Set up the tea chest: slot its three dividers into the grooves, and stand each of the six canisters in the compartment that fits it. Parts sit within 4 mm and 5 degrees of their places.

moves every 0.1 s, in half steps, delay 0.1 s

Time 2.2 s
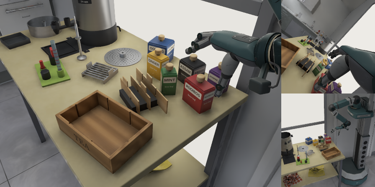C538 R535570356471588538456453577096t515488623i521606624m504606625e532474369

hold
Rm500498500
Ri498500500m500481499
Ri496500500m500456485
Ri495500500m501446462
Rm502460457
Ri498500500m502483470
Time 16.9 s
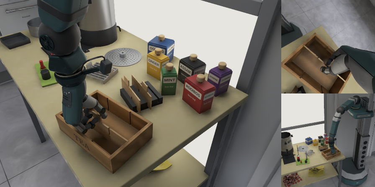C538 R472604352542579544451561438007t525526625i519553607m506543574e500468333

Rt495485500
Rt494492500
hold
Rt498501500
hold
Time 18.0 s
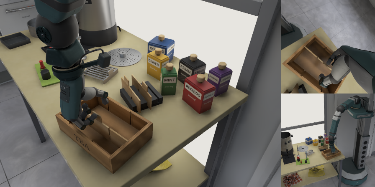C538 R472598354543579543449561440024t516510616i519554608m506543574e500459335

R534470588501526502500t500505492
R539482598501528502500t501505495
R539490599501528502500t501504497
R539498598502526501500t501504499
R537504591502526501500t501506499
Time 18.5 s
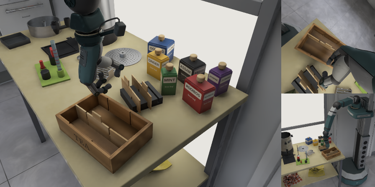C538 R482592377550580534435561454016t516517607i519554608m506543574e509457350

R529512571501520502500t500505500
R519518548501514502500t500505500
R508512521t500505500
R502504507502502501500t501505500
Rt501505500
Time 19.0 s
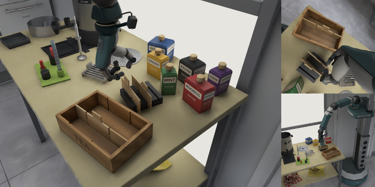C538 R487594390554580527429560463008t517526606i519554608m506543574e514462356

Rt501505500
R500500500500500500500t500505500
Rt500505500
Rt500505500
Rt500505500
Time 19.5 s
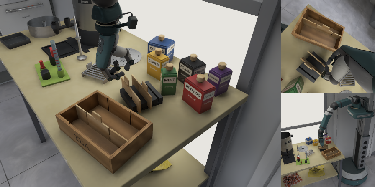C538 R487594390554580527429560464000t518533607i519554608m506543574e514462356

Rt500505500
hold
Rt500504499
Rt500504499
Rt500504500
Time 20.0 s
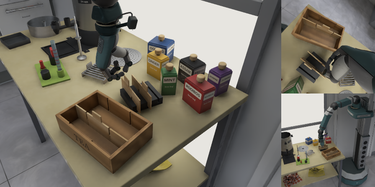C538 R487594390554580527429560464000t518540606i519554608m506543574e514462356

Rt500503498i500496498m500500499
Rt502508494i502489494m500500497
Rt502510493i503488493m500500497
Rt501506496i501493497m500500497
Rt500501499i500498500m500500497
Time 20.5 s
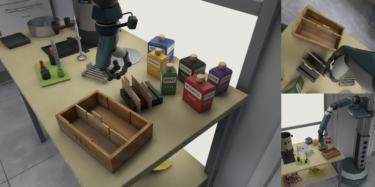C538 R487594390554580527429560464000t518542606i519552607m506543571e514462356

Rt500500499i500500501m500500497
Rt500500499i500501500m500500497
Ri500500499
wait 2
Rm500500501
hold
Ri500499500
Rt500501500
Rt500502500i500498500
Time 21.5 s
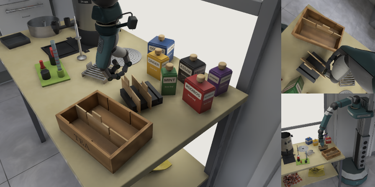C538 R487594390554580527429560464000t517540606i519552608m507544568e514462356

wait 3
Rt501496507
Rt501501508
Rt500500508
Rt498496508
Rt498494507
Rt498494505i500499499
Rt499496503
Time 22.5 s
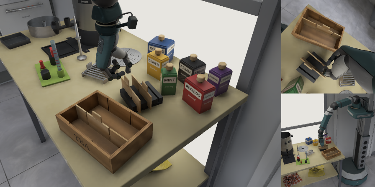C538 R487594390554580527429560464000t516533621i519551607m507544568e514462356

Rt499497502
Rt500497502
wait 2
R501516502499500498500t500499501
R503530505497500497500
R503536505t500499501
R503530505
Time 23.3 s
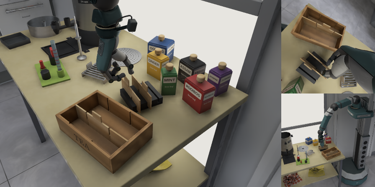C538 R488598390555579526430561463004t515528624i519551607m507544568e515468356

R507526504
R510522503500502500500
R507512504
hold
hold
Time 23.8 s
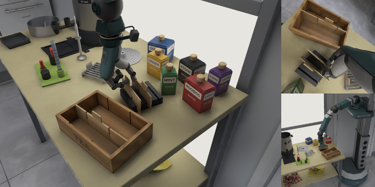C538 R489604391555579525429561464004t516528624i519551607m507544568e516473356

R498500499
hold
hold
Rt500487500
Rt500502500
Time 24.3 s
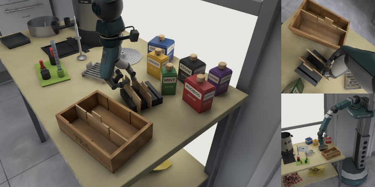C538 R489604391555579526429561464005t516527625i519551607m507544568e516473356

Rt501522497
Rt501522497
Rt501518497
Rt502514495
Rt501516494
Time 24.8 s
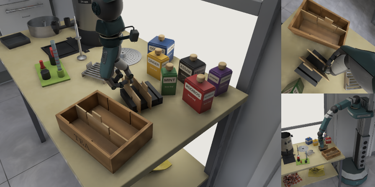C538 R489603391555579526429561464000t516541623i519552607m507544568e516473356

Rt503516494
Rt503517494
Rt503517493
Rt503516494
hold
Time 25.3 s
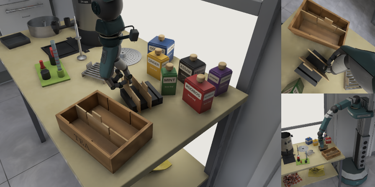C538 R489603391555579526429561464000t516544623i519554607m507544568e516472356

R502502501
R501494498
R501482498
R498466499
R496454499
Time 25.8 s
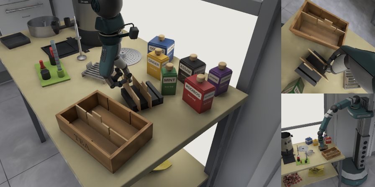C538 R489600391555579526429561464000t516544623i519555608m507544568e516468357

R498444499500502500500
R500440500500506500500
R498448499501520498500
R497462497499532498500
R490468491501540498500
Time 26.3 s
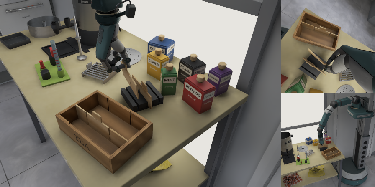C538 R488587390558579519426561473000t516544623i519555608m507544568e515455357

R484468485501540498500
R474468475501540498500
R468472467501540498500
R459476463502540501500
R456482458500540500500
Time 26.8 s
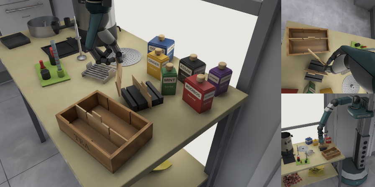C538 R481579383561579497421561501000t516544623i519555608m507544568e512449354

R455488455501540498500
R455496455500540500500
R459504456500540500500
R463512462500540500500
R474518469500540500500
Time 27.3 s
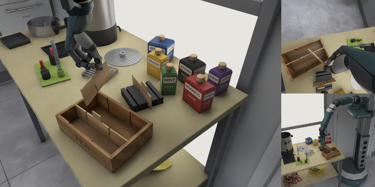C538 R470579371557578476427562529000t516544623i519555608m507544568e507450347

R482522476502540501500
R490522484502538501500
R497522491500534500500
R502522494500524500500
R502520499500512500500
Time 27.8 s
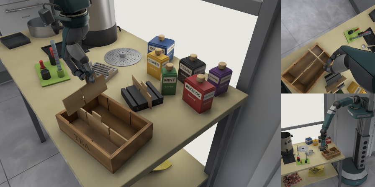C538 R467584366548578460440562550000t516544623i519555608m507544568e506455346

R502518501
R502516501
hold
R500502500
hold
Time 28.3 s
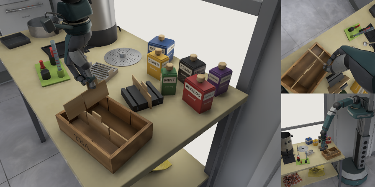C538 R467588366547578460441562551000t516544623i519555608m507544568e506457346

hold
R502502499506498508500
R505506497510496516500
R503508497
R502510499
R500512500
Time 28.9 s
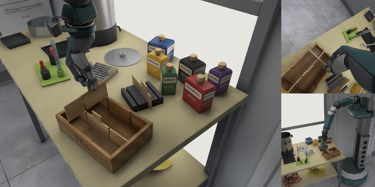C538 R467589366542583464436555553000t516544623i519555608m507544568e506455346

R500512500
R502510501
R501506502
R500506506
R498508508500502500500
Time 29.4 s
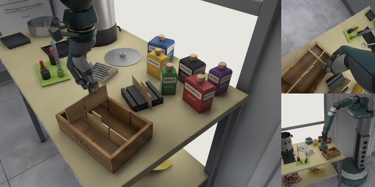C538 R467592366542583464436556553000t516544623i519555608m507544568e506458346

R497508510
R496508507
R494510505
R496510501
hold
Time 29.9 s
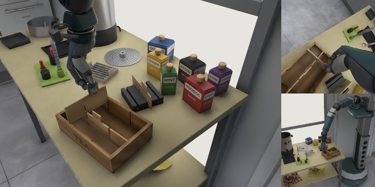C538 R467593368542583464436556553000t516543623i519554607m507544568e506461346

Rt500501499
Rt500498500
Rt500496500
hold
R504498499t501501499
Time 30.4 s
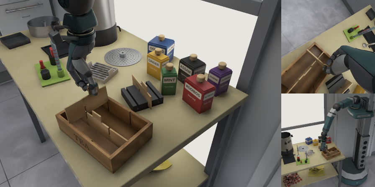C538 R466594368542583464436556553000t516538624i519551607m507544568e506461346

R506498500t502503499
R505500504
R501504502t501502499
R498506499500498500500
R497504495
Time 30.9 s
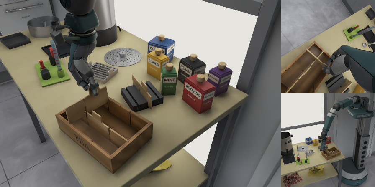C538 R467594368542583464436556553000t518539623i519551607m507544568e507461347

R497502497
Rt499502500
hold
R500500500
hold
R501500502
R503502503
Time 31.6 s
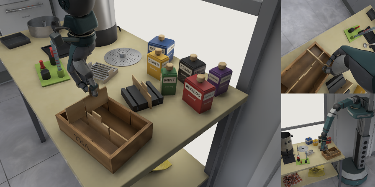C538 R467595367543583464436556553000t516539624i519551607m507544568e506462346

R503504503
R501506502
R498506499
R497506497500498500500
Rt507501500
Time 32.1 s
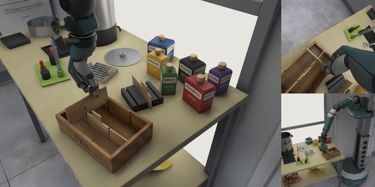C538 R467596368543583464436556553000t516539624i519551607m507544568e507463346

R499502498t512501500
Rt511501500
Rt510501499
Rt503487501
Rt495491500
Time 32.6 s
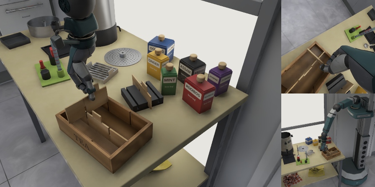C538 R467596367543583465435555552000t530535624i519551607m507544568e506463346

Rt489492500
Rt487491499
Rt491491500
Rt495494500
hold
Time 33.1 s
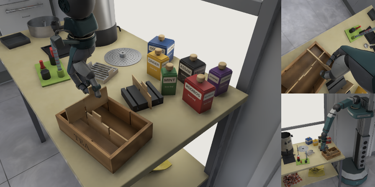C538 R467596367543583465435556552011t515521624i519551607m507544568e506463346

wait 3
R497486503t501492496i500500501m500500506
R494470505t501488492
R496456505500502500500t500490492
R499450502499502498500t499496492
R502458501495504494500t500502492
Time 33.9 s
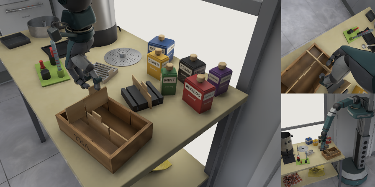C538 R466590368542583464436556553021t515511616i519551608m507543574e506456346

R502472501494504492500t501505492
R502488501496504493500t501505494
Rt500505497
hold
Rt501506499
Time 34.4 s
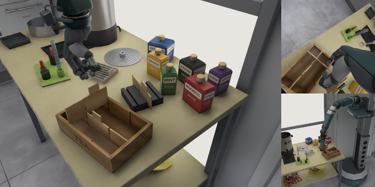C538 R466585368545580461440560553015t516518607i519551608m507543574e506454347

Rt501506499
Rt501505500
Rt501505500
R500500500500500500500t501505500
Rt501505500
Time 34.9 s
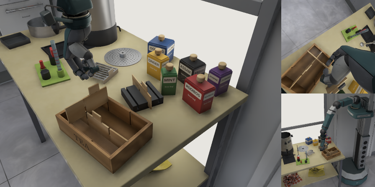C538 R466585368545580461440560553006t517526607i519551608m507543574e506454347

Rt500505500
Rt500505500
Rt500505500
Rt500505500
Rt500505500
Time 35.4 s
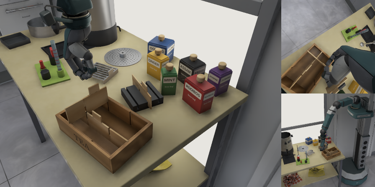C538 R466585368545580461440560553000t518534607i519551608m507543574e506454347

Rt500506507
hold
Rt500501508
Rt499495507
Rt498494506
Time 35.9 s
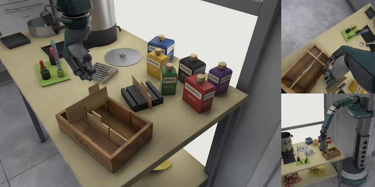C538 R466585368545580461440560553000t518538616i519551608m507544574e506454347

Rt499495505
Rt499497503
Rt499497503
hold
Rt499498502
Rt500498501
Rt500498501
hold
R499506502501500502500
R499516504503500505500
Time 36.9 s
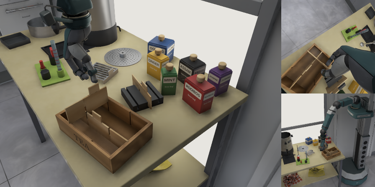C538 R466585368545580461440560553004t515528624i519551608m507544574e506455347

R499524504505500506500
R499526502505500506500
R501526498
R504522493
R507518490500498500500
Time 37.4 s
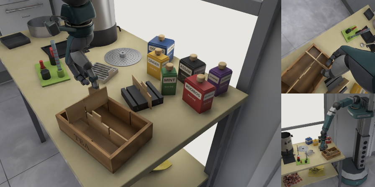C538 R466591368542583463437556554004t515528625i519551608m507544574e506459347

R510512488
R510506488
hold
hold
hold
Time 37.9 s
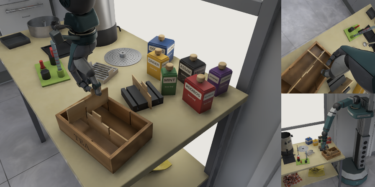C538 R468593366542583463437556554004t515528625i519551608m507544574e506459346

Rt500498500
Rt501516498
Rt502519497
hold
Rt501511497
Rt501517494
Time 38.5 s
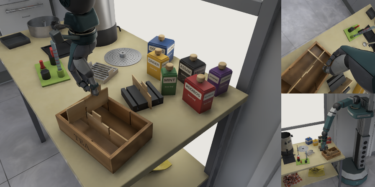C538 R468593366542583463437556554000t516541623i519553608m507544574e506459346

Rt503517494
Rt505515494
Rt505513495i500496499
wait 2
R499502504
R500502508
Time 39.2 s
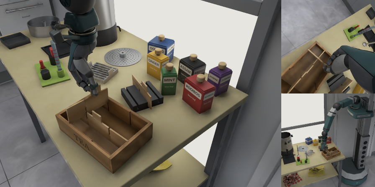C538 R468593366542583463437556554000t516543623i519554608m507544574e506459346

R500504506
R499506504
R496506499
R497506495500498500500
R497506495
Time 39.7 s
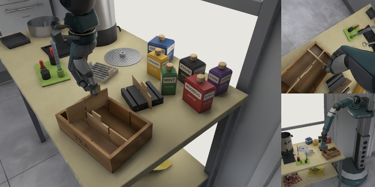C538 R467594367542583463437556553000t518543623i519554608m507544574e506461346

hold
hold
hold
R502502501
R503502503
R503504503
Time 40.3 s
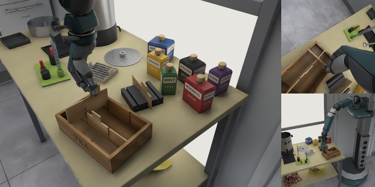C538 R468594367543583464436556553000t518543623i519554609m507544574e506461346

R503506503
R500508500
R499508498500498500500
hold
R499506498
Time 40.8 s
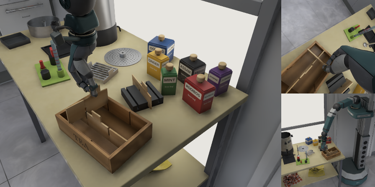C538 R468594367543583464436556553000t519543623i519553608m507544574e506461346

hold
hold
R498506493
R497508489500498500500
R497518489
R498522493
